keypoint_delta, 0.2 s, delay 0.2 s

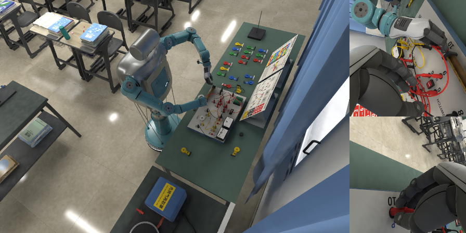R 68 1544 1097, 35 93 10, -26 -1 96, 7, tips 15 36 124, 25 55 125, 6 60 127. L 134 1413 1217, 44 89 -11, 25 0 97, 26, tips 15 -26 124, 24 -67 126, 7 -67 125. Base. Camera 1607, -10 84 53, 99 12 0

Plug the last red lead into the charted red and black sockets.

R491472497504500490497500512t500495501i499509501m500504499 L450441461493504512497503502t500500500i500500500m500500500 B500500500
